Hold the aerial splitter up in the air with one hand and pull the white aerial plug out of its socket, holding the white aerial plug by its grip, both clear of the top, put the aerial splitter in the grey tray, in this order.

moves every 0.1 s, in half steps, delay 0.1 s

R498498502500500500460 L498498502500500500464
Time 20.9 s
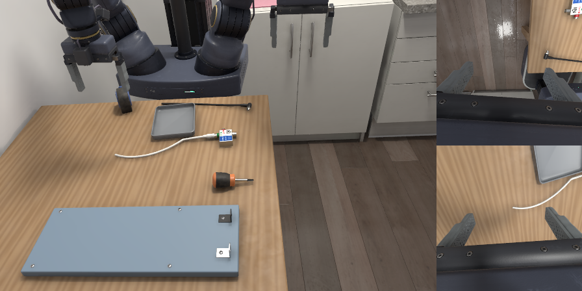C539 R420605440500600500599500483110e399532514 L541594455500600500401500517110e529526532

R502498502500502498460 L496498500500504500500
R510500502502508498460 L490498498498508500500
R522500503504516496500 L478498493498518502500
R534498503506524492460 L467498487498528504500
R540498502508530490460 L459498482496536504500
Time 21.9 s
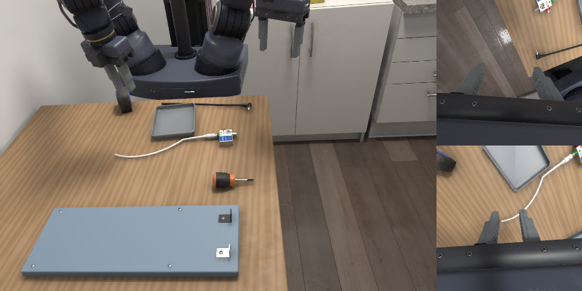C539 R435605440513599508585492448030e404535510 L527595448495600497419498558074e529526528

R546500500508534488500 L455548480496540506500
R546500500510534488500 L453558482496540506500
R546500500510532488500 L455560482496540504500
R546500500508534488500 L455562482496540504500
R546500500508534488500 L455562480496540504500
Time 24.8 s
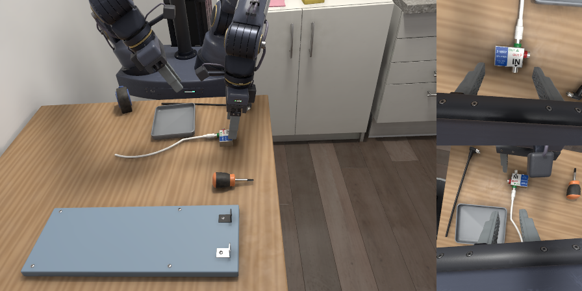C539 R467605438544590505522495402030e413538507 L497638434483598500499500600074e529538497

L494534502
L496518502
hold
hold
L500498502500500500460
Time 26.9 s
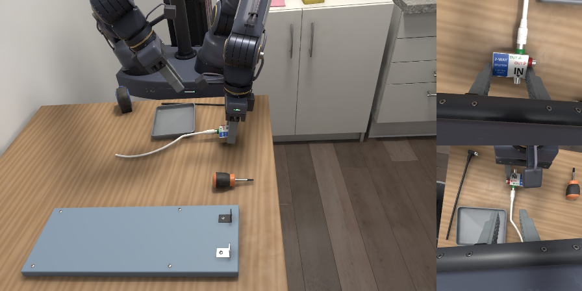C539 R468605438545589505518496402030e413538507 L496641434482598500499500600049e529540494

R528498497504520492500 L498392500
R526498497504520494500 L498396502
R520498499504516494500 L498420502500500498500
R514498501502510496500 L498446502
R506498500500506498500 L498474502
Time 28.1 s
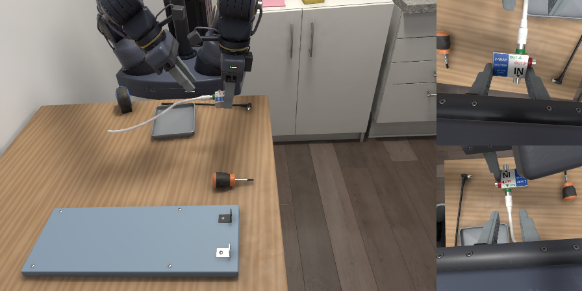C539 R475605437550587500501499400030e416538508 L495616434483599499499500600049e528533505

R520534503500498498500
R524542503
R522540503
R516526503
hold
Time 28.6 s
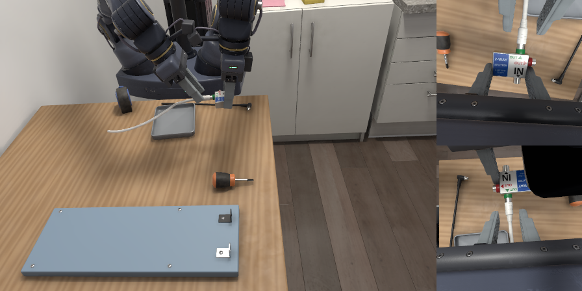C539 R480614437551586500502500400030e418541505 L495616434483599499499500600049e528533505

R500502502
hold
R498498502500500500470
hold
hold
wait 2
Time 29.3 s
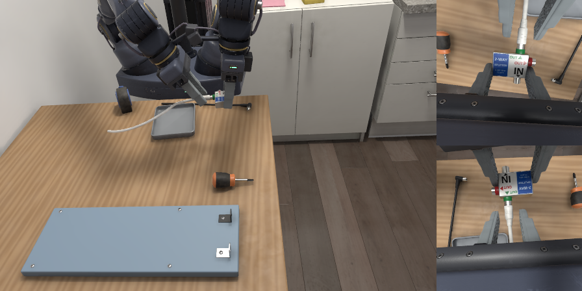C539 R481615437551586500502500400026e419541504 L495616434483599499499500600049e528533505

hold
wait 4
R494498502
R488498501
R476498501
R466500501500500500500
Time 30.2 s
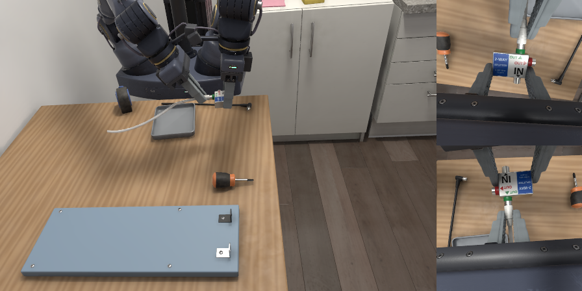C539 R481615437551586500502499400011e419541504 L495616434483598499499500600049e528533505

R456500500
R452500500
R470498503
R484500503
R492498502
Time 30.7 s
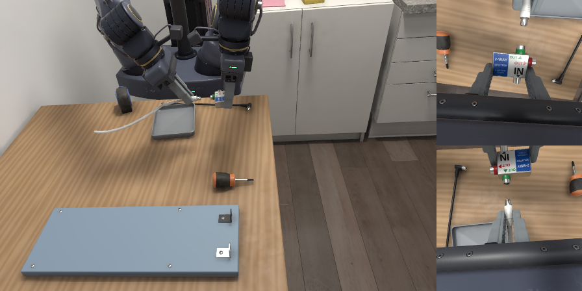C539 R472615437551586500502500400011e414539505 L495616434483599499499500600049e528533505

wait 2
R498498502
hold
R496498500 L496498504
R482498495500500502500 L484498511
R464500488500500504500 L467498521
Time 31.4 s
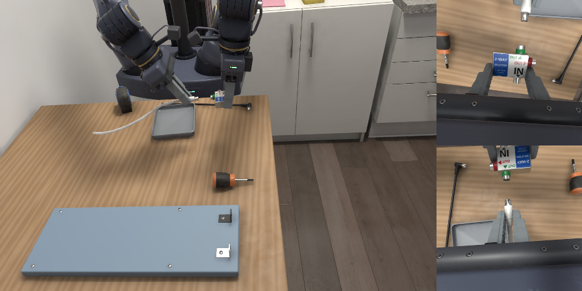C539 R471615437551586500502500400011e413539505 L495616434483599499499500600049e528533505

R435500475500500508500 L440496538500502502500
R409502464500500510500 L418498553
R400510460499500512500 L403498560
R408524462499500512500 L399500564
R435552473500500508500 L399506564
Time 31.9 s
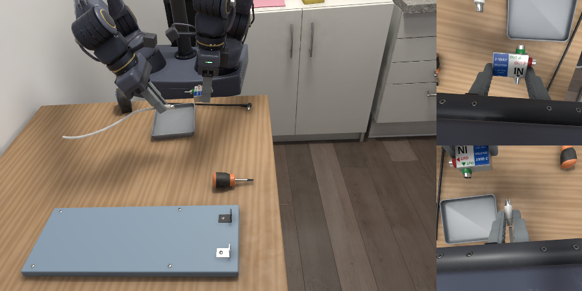C539 R454616429545589500502500400011e409541502 L480616444482598499499501600049e525530508

R463580486500500506500 L405520560500500502500
R484598497 L426544547
R494602502 L449564534
R500584502 L475572517
R500556502 L492564508
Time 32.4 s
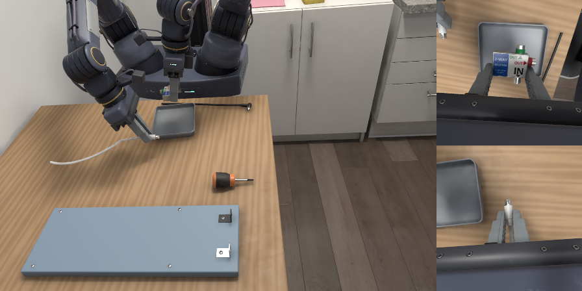C539 R445637426540591501502500400011e407549494 L459624457482598499499501600049e519530505

R500530502 L500542504
R500514502500500500521 L500520502
R500504502 L500506502500500500500
hold
hold
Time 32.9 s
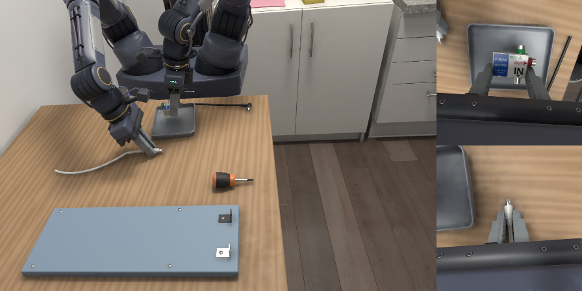C539 R445645425541591501502500400011e407552492 L458635458482598500500500600049e517532500

hold
hold
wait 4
L502498500
hold
hold
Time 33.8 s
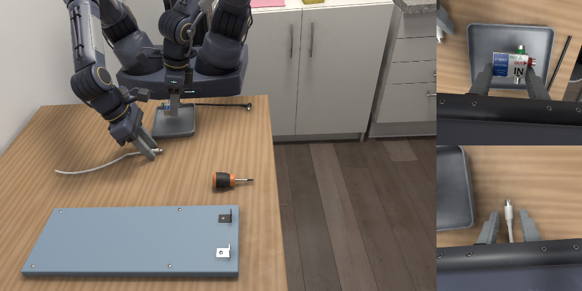C539 R445645426541591501502500400032e407552492 L458635457482598500500500600049e517532500

hold
R496482502 L500512504
R492460502 L500526504
R486430501 L498542504
R482412501 L498546502498498500500
R482422501 L500536502
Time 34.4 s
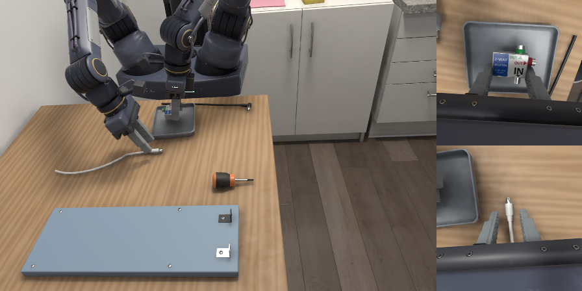C539 R443638425541591501502500400032e406549494 L458640458482598500500500600049e516534497

R488444501 L500520502
R494474502 L500508502500500500500
R498490502
L500500502
hold
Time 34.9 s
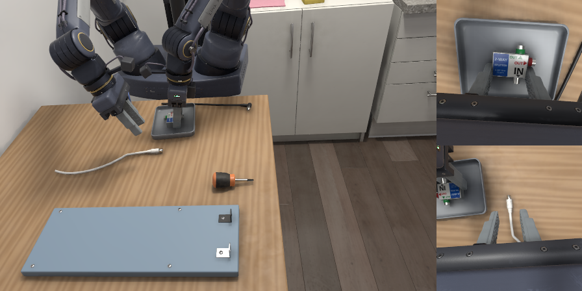C539 R441626425541591501502500400032e405545498 L458645458482598499499501600049e515535494

L500500502500500500519
hold
hold
hold
hold
hold
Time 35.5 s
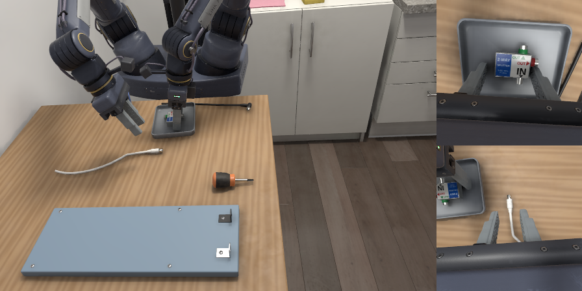C539 R441626426541591501502500400032e405545498 L458645458482598499499500600068e515535494

L500496502
L500486502
L502468502
L504440500
L508414502
L510402502
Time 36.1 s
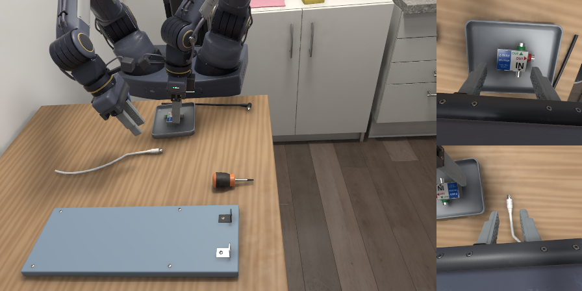C539 R441626425541591501502500400032e405545498 L458636458482598499499501600068e517533498

L508406502
L506428502
L502454502
L500478502
L500492502
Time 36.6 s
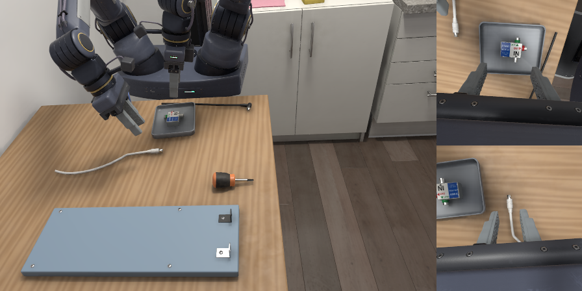C539 R441626426541591501502500400032e405545498 L460618458482598499499501600068e521529509

hold
hold
hold
hold
hold
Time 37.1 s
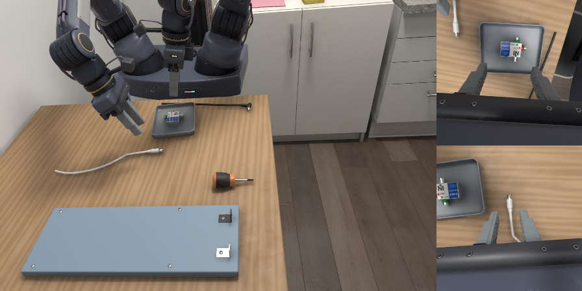C539 R441626426541591501502500400032e405545498 L460618458482598499499500600068e521528510

hold
hold
hold
hold
hold
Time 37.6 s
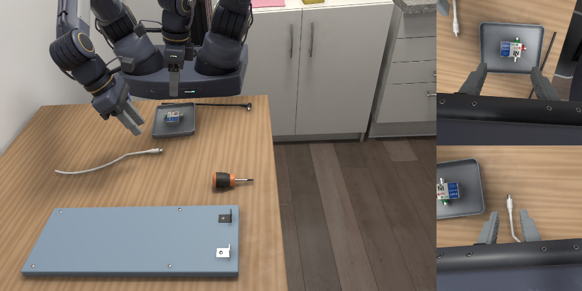C539 R441626426541591501502500400032e405545498 L460618458482598499499500600068e521528510

done
